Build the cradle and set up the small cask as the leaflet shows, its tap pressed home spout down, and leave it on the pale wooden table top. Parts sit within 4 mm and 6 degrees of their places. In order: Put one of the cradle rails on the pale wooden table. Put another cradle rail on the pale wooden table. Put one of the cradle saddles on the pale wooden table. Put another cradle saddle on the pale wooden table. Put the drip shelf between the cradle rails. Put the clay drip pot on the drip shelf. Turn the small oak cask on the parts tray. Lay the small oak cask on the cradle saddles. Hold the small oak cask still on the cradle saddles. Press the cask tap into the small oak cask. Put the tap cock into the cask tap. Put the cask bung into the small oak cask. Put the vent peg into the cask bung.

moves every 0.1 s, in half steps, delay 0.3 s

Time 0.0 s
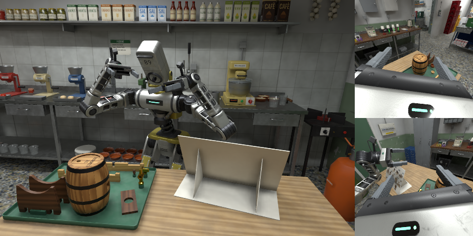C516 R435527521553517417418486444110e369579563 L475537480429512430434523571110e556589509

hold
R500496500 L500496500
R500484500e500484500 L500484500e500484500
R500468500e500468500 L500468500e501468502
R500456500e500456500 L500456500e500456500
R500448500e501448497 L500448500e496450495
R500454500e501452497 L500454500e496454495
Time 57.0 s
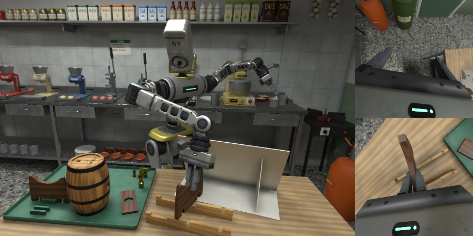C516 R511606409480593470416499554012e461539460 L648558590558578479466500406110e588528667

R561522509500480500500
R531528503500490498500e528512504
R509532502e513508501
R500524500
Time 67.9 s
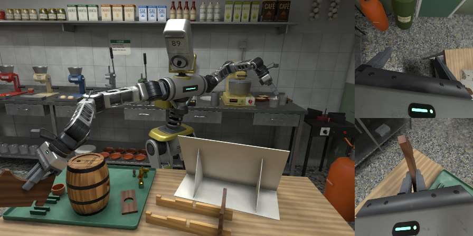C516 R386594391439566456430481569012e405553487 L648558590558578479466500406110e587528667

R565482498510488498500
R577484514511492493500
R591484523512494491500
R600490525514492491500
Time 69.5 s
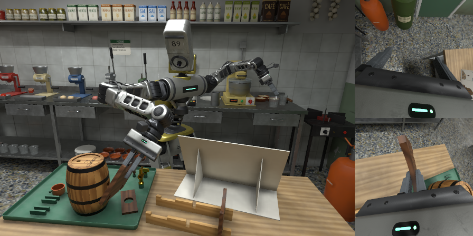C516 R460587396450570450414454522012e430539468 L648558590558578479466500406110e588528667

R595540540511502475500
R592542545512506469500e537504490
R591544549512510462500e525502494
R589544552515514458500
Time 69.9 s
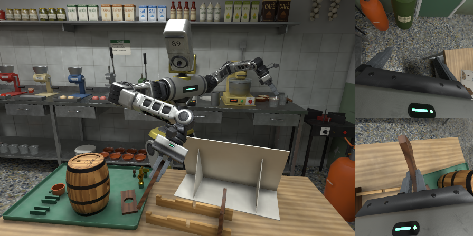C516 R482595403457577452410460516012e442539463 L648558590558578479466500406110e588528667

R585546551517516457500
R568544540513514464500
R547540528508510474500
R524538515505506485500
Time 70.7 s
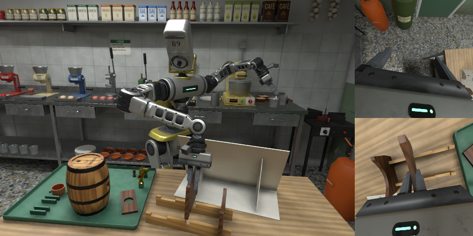C516 R511614419491595470404500528012e450544461 L648558590558578479466500406110e588528667

hold
R500500500
hold
hold
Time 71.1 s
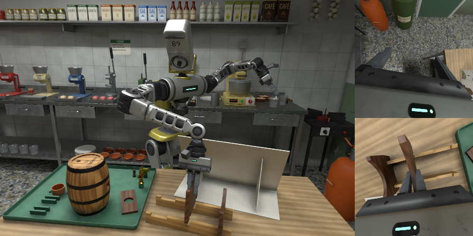C516 R511617419491595470404500528012e451546461 L648558590558578479466500406110e588528667

hold
R500506500
R500514502500498500500
R500516502
R500514500
R498518500
R498524500
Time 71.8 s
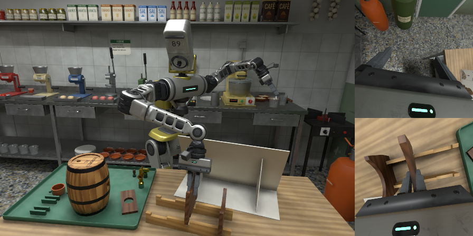C516 R511619419491595470404500527012e451546461 L648558590558578479466500406110e588528667

R500526500
R502528500
R500528500
R500524500
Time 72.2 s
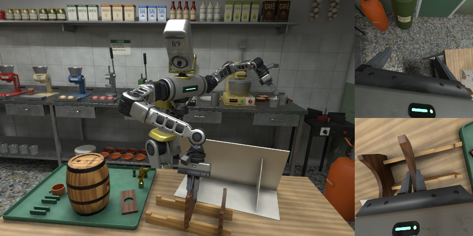C516 R511623419492595470404500527012e451548461 L648558590558578479466500406110e588528667

R500518502
R500512502
hold
R500502500
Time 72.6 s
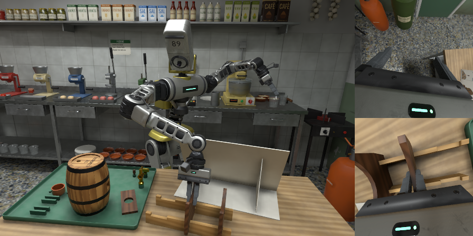C516 R511629419492595470404500527012e453551460 L648558590558578479466500406110e588528667

hold
hold
hold
R500500500500500500516
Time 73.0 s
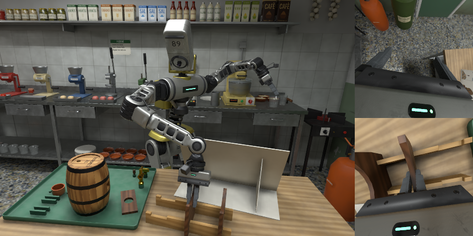C516 R511631419492595470404500527012e453551460 L648558590558578479466500406110e588528667

hold
hold
hold
R500490502
R501472504
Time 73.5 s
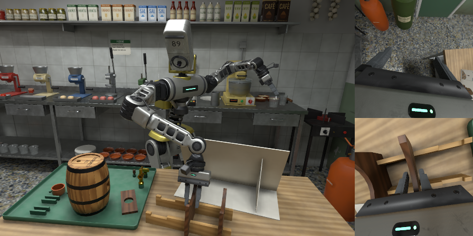C516 R511631419492595470404500527028e453551460 L648558590558578479466500406110e588528667

R501454506e489476498
R502442510e488468503
R494448511500498500500e480478502 Le498496500
R477466517502494500500
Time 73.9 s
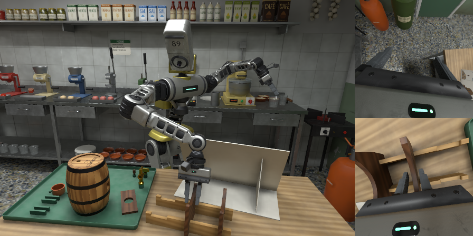C516 R511627420492595470404500527028e452550460 L648558590558578479466500406110e588528667

R463486518502490500500
R457500520502488500500
R456508522502488500500
R453510521500488500500
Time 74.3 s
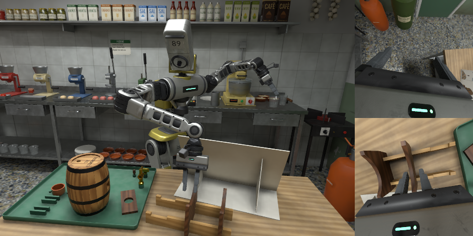C516 R508617423493595470403500524028e447546461 L648558590558578479466500406110e587528667

R453510521500488502500
R453510521502488502500
R453510521502488500500
R451510521502486500500
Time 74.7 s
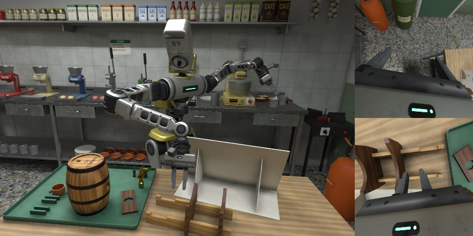C516 R498619428496595470401500514028e435546465 L648558590558578479466500406110e587528667

R452510523502486500500
R451508521502488500500
R453508521502488502500
R453510521502488502500
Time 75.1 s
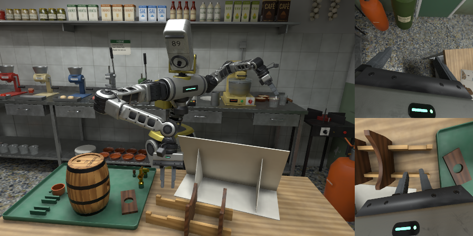C516 R487621433499596471400500504028e424548471 L648558590558578479466500406110e587528667

R453510521502488500500
R453508521500488500500
R453508521500486502500
R453510521502486502500
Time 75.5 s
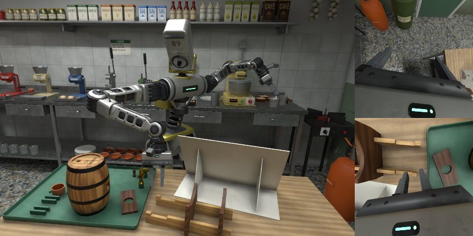C516 R477623438502596473400500495028e413549478 L648558590558578479466500406110e587528667

R451510521502488500500e460508552
R452510523502488500500e461512554
R454508523502488500500
R453510521502488502500
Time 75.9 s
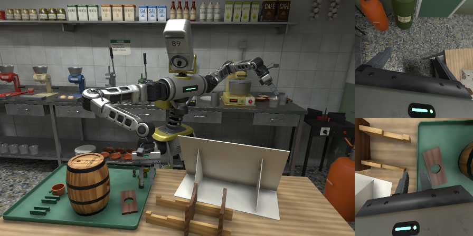C516 R466625442504596473401500484028e404550488 L648558590558578479466500406110e587528667

R462518515500490502500
R475532506500492500500
R487536499
R497526495
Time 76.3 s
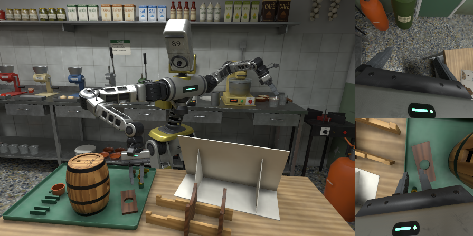C516 R457627447506597475403500476028e397552499 L648558590558578479466500406110e587528667

R499516496
hold
R502502500
hold
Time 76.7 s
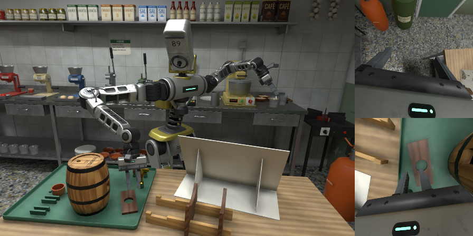C516 R454634447507597475404500473028e397551500 L648558590558578479466500406110e587528667

hold
hold
R501514496
R503530493
R504540491
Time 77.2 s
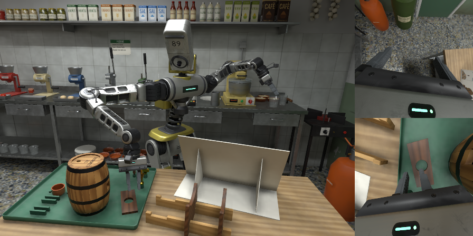C516 R454634447507597475404500473028e397551499 L648558590558578479466500406110e587528667

R504540491
R502532491
R501522494
R500512498
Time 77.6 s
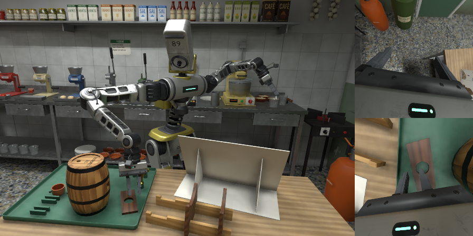C516 R455640446507597475404500473028e399551495 L648558590558578479466500406110e587528667

hold
hold
R500500500500500500472
hold
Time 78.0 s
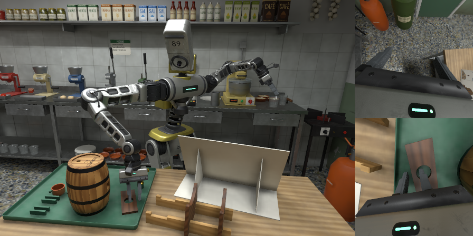C516 R455645444507597475404500473028e402551491 L648558590558578479466500406110e587528667

hold
hold
hold
hold
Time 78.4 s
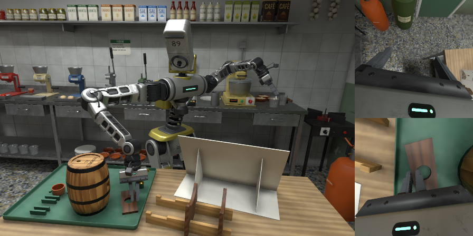C516 R455645444507597475404500473010e402551491 L648558590558578479466500406110e587528667

R500482500
R500462500
R504448499500502500500
R509446494500504500500
R524460487500510500500
R537480482500516500500
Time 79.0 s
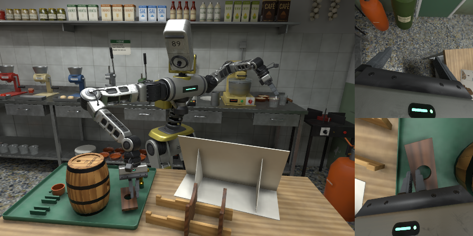C516 R455640444507597475404500473010e400551494 L648558590558578479466500406110e587528667

R542490476500518500500
R542490476500518500500
R542488478500518500500
R542488478500518500500
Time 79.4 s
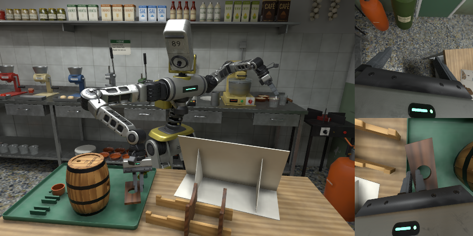C516 R461632441505597475402500482010e401551492 L648558590558578479466500406110e587528667

R540490479500518500500
R542490478500518500500
R542490476498518500500
R542490478498516500500
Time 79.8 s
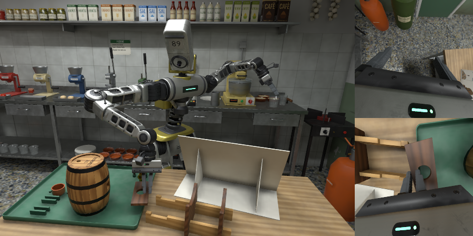C516 R470630436501597475400500496010e409550483 L648558590558578479466500406110e587528667

R540490479500516500500
R540488479500518500500
R542488478500518500500
R540492479500518500500e547492471
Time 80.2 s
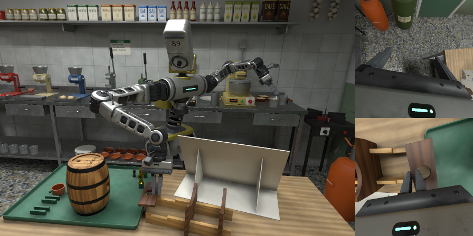C516 R479628431498597474400500509010e418550475 L648558590558578479466500406110e587528667

R536500480500516500500e544492478
R529508483500512500500e539498481
R517522492500506500500
R505530497
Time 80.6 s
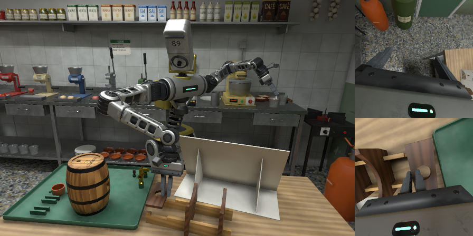C516 R488626426494597475403500523010e428549468 L648558590558578479466500406110e587528667

R500524500
R500514502
R500506500
hold
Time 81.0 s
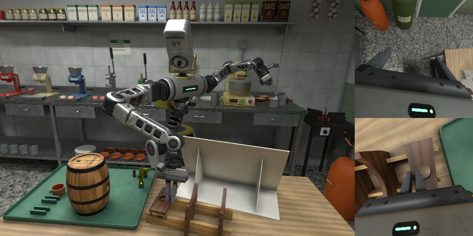C516 R491631424493597475404500527010e435549465 L648558590558578479466500406110e587528667

hold
R498500500500502500500
hold
hold
hold
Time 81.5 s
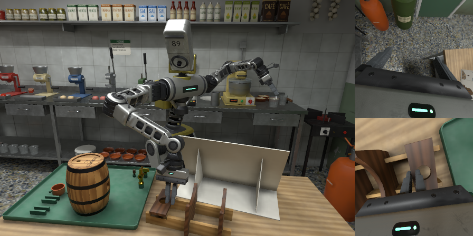C516 R491632424493597475404500527010e435550465 L648558590558578479466500406110e587528667

R500508502
R500516502
R500516500
R500512500
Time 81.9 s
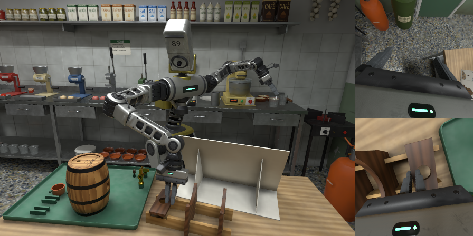C516 R491632424493597475404500528010e435550465 L648558590558578479466500406110e587528667

R500510500
R500510500
R500512500
R500510500
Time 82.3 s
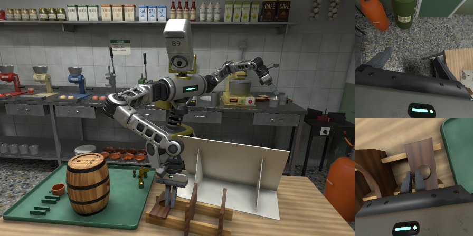C516 R491636425493597475404500528010e436551465 L648558590558578479466500406110e587528667

hold
R500502500
hold
hold
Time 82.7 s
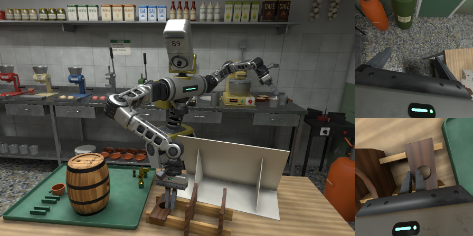C516 R491638425493597475404500528010e437552465 L648558590558578479466500406110e587528667

hold
R500502500500500500513
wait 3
R500488502
R501470504
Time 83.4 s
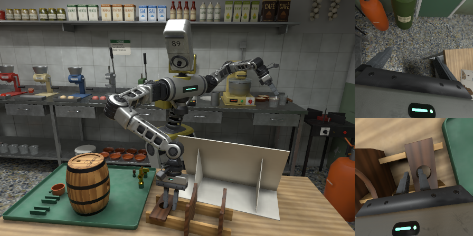C516 R491638425493597475404500528023e437552465 L648558590558578479466500406110e587528667

R501452506
R497442505
R479438497
R449440485498502500500
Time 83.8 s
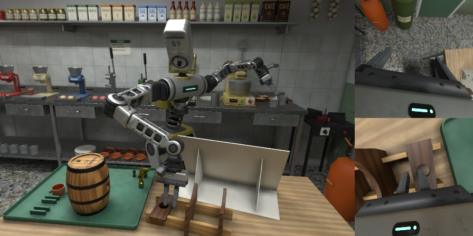C516 R491634425493597475404500528023e435551465 L648558590558578479466500406110e587528667

R427444475
R418446471
R413446468500500502540
R411446469498502502540
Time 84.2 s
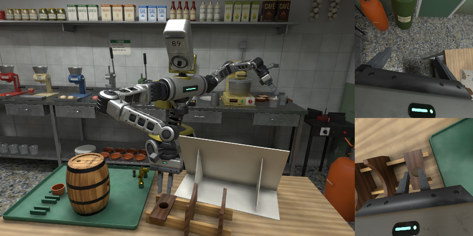C516 R486622424493596474404500528023e428548468 L648558590558578479466500406110e587528667

R410450471498502500538
R410454473
R417464477
R433472484498502502500
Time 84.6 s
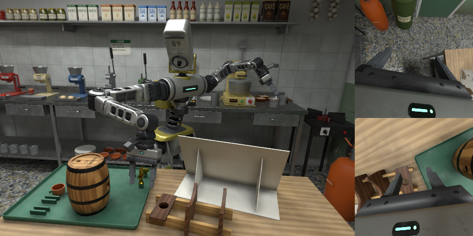C516 R464608417492596474404500529075e415548477 L648558590558578479466500406110e587528667

R436476488
R424476488
R410476491e474518532 Le500500500
R400476493498502500500
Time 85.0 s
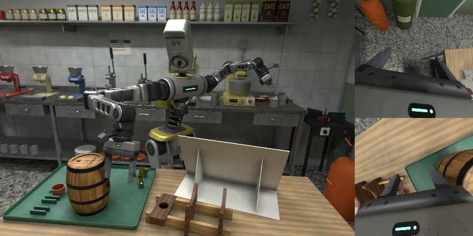C516 R447600413492596473404500530076e408549484 L648558590558578479466500406110e587528667

R395478497
R392480503
R395482507498502500500
R395486509
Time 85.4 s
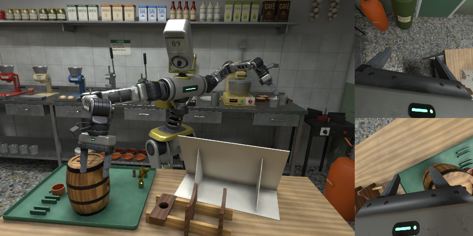C516 R427595411491596472405500530076e403552491 L648558590558578479466500406110e587528667

R407492514e486512528
R424498519e488514527
R436508526498502502500e486516530
R437518539
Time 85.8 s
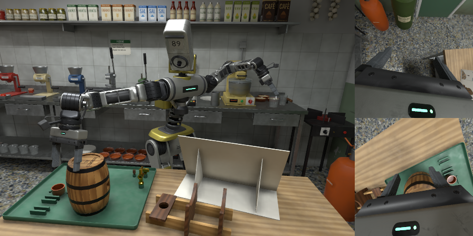C516 R406592413491596472405501531076e398554498 L648558590558578479466500406110e587528667

R436530553
R441542566498500500500e478528575
R449552575498502500500e481534582
R458558579e488534583
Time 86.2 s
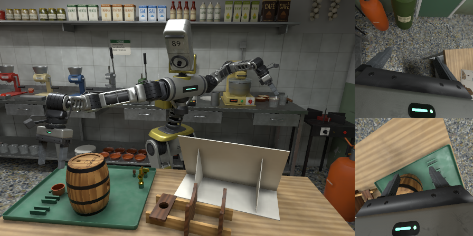C516 R388594421490595471405500532076e395558505 L648558590558578479466500406110e587528667

R469560581e493530590
R477564583498500500500e499530588
R481564582e506532585
R487562579500502500500e510522580
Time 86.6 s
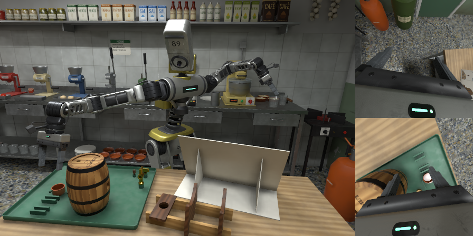C516 R379604436490595470405500533076e391564523 L648558590558578479466500406110e587528667

R489560562500502500500e502488563
R491558535e497478533
R494550511e497488507
R496532499e497492495
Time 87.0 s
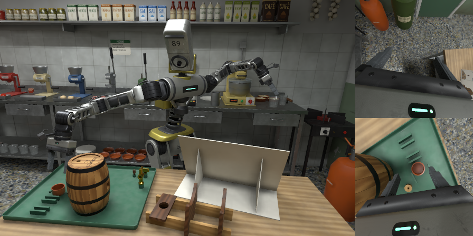C516 R375620455489595469406500533076e392570542 L648558590558578479466500406110e587528667

R499516496e496490493
R499506496e497488495
Re497488497
hold
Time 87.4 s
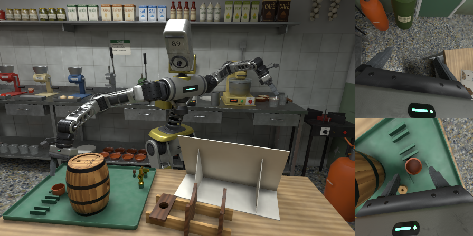C516 R373629458489595469406500533076e392567545 L648558590558578479466500406110e587528667

hold
hold
R499516494e498494490
R497534488e495488477
R495542485e494484471
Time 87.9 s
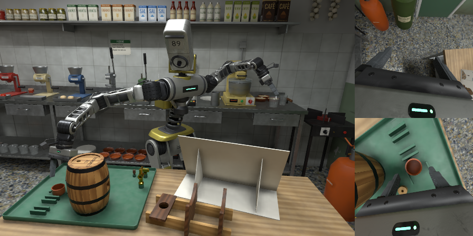C516 R373630458489595469406500533076e391565544 L648558590558578479466500406110e587528667

R495542487e495488468
R495534489e497490476
R496524493e498494482
R499512496e500500490
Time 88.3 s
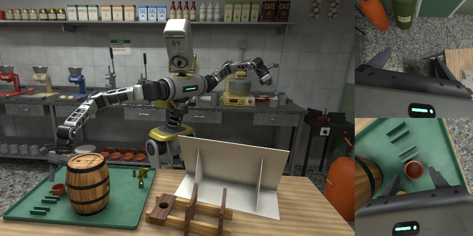C516 R372636455489595470406500533076e390563540 L648558590558578479466500406110e587528667

Re500498500
hold
R500500500500502500460
R498500500500502500460
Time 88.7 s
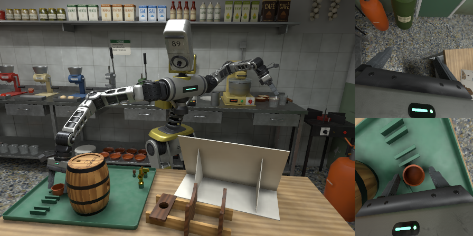C516 R372641454489595470406500533076e390562536 L648558590558578479466500406110e587528667

R500500500500500500460
R500500500500500500460
R500500500500500500490
R500500500500500500490
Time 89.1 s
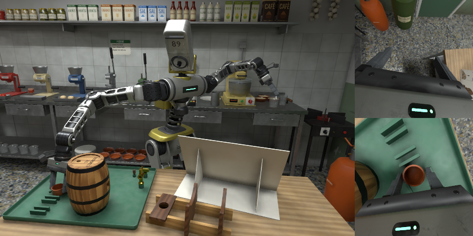C516 R372641454489595470406500534051e389561536 L648558590558578479466500406110e587528667

R500500500500500500490
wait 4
R500482500
R500460498
R503440493
R508424482e498474498
R516416464500498498500
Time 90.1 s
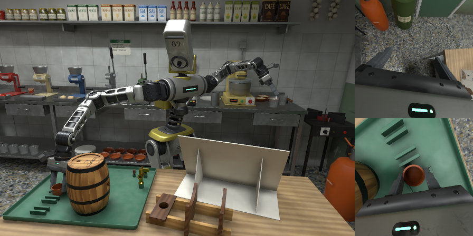C516 R372640453489595469406500534051e389561536 L648558590558578479466500406110e587528667

R521416446
R527418439500498500500
R531420436e502482446
R535422437500498500500e504484446
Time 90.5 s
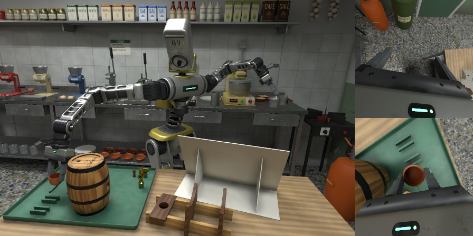C516 R373624449489595469406500534051e389555535 L648558590558578479466500406110e587527667

R541424436e507482441
R549430436500498500500e511488438
R555438434
R560450440
